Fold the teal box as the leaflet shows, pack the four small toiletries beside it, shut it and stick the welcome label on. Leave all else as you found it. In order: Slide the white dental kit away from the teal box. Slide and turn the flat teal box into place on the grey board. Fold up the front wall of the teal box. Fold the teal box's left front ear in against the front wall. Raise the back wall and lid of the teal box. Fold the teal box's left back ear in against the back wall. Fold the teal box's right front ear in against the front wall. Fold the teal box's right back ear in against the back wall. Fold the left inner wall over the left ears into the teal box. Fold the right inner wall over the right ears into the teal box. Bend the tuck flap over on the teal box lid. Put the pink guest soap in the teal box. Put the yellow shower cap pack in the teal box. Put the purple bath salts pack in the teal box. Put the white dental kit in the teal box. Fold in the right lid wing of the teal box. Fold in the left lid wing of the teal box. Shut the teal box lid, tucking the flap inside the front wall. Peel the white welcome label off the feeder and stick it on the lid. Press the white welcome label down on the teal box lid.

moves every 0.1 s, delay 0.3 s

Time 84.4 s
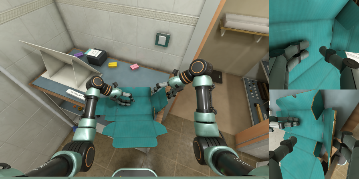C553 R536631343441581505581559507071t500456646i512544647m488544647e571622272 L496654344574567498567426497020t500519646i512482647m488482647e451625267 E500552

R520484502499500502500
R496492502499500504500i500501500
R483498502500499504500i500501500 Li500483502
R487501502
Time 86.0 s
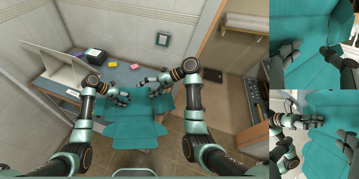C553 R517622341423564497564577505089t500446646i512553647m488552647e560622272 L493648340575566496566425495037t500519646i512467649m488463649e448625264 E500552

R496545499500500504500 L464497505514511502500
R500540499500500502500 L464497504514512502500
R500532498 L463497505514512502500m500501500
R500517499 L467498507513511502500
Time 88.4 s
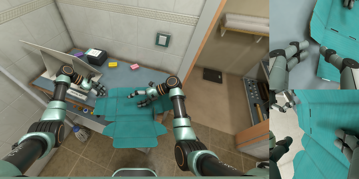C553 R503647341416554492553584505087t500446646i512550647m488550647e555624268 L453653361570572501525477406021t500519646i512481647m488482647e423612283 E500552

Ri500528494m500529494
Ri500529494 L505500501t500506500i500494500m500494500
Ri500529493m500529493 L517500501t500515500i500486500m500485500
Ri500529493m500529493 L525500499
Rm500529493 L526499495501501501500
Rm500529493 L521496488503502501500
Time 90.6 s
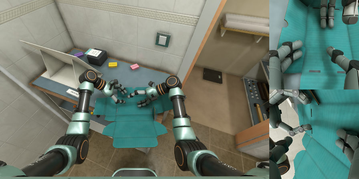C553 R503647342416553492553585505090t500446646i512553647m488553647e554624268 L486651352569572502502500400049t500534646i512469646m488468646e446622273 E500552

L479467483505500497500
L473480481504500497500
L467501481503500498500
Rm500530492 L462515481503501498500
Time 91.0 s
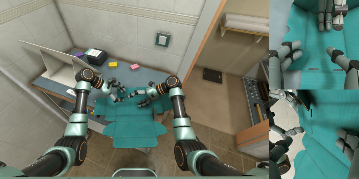C553 R503647341416553492553585505090t500446646i512553647m488553647e554624268 L484643349570571505502504400050t500534646i512467647m488467647e443623270 E500552

L460521480503501498500
L462521480503500498500
L465523477502500498500
L474524473503501498500
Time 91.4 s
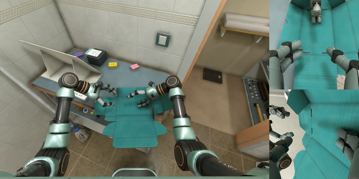C553 R503647342416553492553585506090t500446646i512553647m488553647e554624268 L470641340573568509502511401050t500534646i512467647m488467647e426626260 E500552

L487528467503501498500
L505525469503500498500
L525514484
L533501503
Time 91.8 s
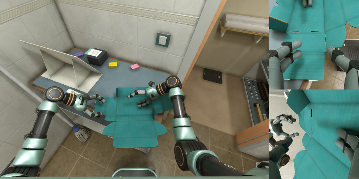C553 R503647342416553492553585506090t500446646i512553647m488553647e555624268 L455650329575566512502515401050t500534646i512467647m488467647e408623245 E500552

L522491521498500501500
L507486531497500502500
Ri500528493 L502484535496500502500
L508485532496500502500
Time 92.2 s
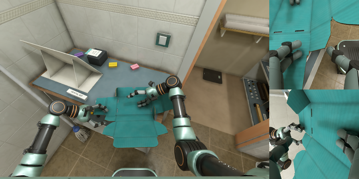C553 R503647342416553492553585506090t500446646i512554646m488554646e555624268 L462656322576564514503518402050t500534646i512467647m488467647e413626236 E500552

Ri500527493m500529493 L519487525496500502500t500498499
L529491516495500501500
Rm500528493 L533496505495499500500t500497499
L533501496496499500500
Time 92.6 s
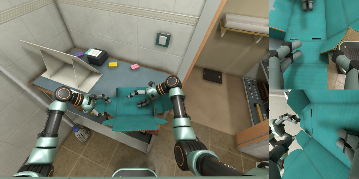C553 R503647342416553492553585506090t500446646i512554646m488554646e555624268 L465650334574566511502513401052t500536646i512467647m488467647e420627251 E500552

L530507488497500500500
L526511485497500500500
L521513486
L514512490498500500500t500501501
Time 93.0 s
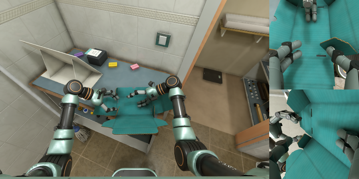C553 R503647342416553492553585505090t500446646i512554646m488553646e555624268 L477648337574567507503507400049t500533645i512467647m488467647e434628256 E500552

Ri500527493 L507507496
L501498502500500499500t500502501
L498483509500500496500
Ri500526494 L497476513500500495500t500502500
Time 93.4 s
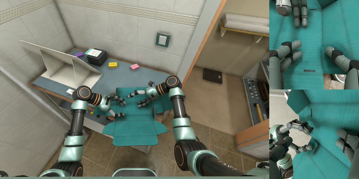C553 R503647342416553492553585506090t500446646i512554646m488553647e554624268 L486652331574567505503504400048t500532645i512467647m488467647e443630251 E500552

L497485509
Lt500501500
L501500501
hold
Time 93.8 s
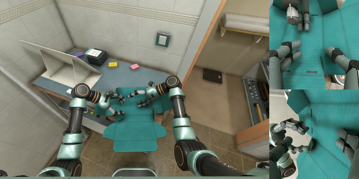C553 R503647342416553492553585506090t500446646i512554646m488553646e554624268 L486648332576564505503504400049t500533646i512467647m488467647e441630254 E500552

Rm500528493 L500495504500500499500
L498482509500501496500
L496477512500501495500
L497486508500500497500
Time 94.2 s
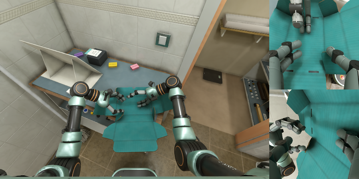C553 R503647342416553492553585506090t500446646i512553647m488553647e554624268 L485645333577563505503504400050t500534646i512467647m488467647e440629255 E500552

L500496504
hold
hold
hold
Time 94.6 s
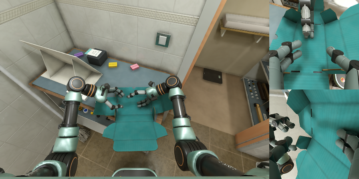C553 R503647342416553492553585506090t500446646i512553647m488553647e555624268 L484638336580559504502504400050t500534646i512467647m488467647e437628259 E500552

hold
hold
L501501502
Ri500526494
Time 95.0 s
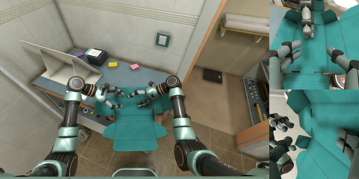C553 R503647342416553492553585506090t500446646i512553647m488553647e554624268 L484638336581559504502504400050t500534646i512467647m488467647e437628259 E500552

L501501502
hold
Lt500502500i500497500m500497500
L499500502500500496500t500511500i500489500m500489500
L497499502501500491500t500519500i500481500m500481500
L496499502502501488500t500525500i500475500m500475500
L496499503502501488500t500527500i500477500m500477500
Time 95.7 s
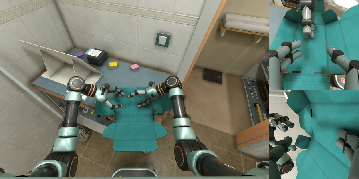C553 R503647342416553492553585506090t500446646i512553647m488553647e554624268 L484638336581558504502504400052t500535646i512466647m488466647e437628259 E500552

L497499503501501488500t500528498i500472498m500472498
L497499503501501488500t500527492i500472492m500472492
L497499503502501489500t500523489i500474489m500474489
L497500502502501489500t500514491
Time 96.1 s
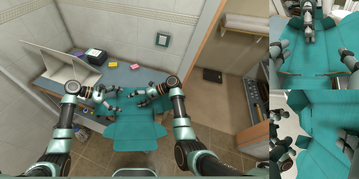C553 R503647342416553492553585506090t500446646i512553647m488553647e555624268 L483637337589546505502506400100t500559646i512443647m488443647e431628257 E500552

L496501502503500488500m500491494
L495503501503500489500t500504497
L495508500504501493500t500502499
L496512499505501496500
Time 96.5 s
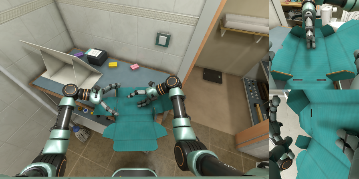C553 R503647342416553492553585506090t500446646i512553647m488553647e555624268 L481636337596527504502509400126t500589637i512411638m488412638e427627257 E500552

L498509499504500499500
hold
L500501501500500500500
hold
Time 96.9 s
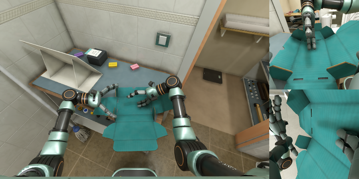C553 R503647342416553492553585506090t500446646i512553647m488553647e555624268 L479639337598517505502515401126t500592635i512410636m488410636e425627255 E500552

L501501501
L501506496505500501500
L501512491511500501500
L501509500
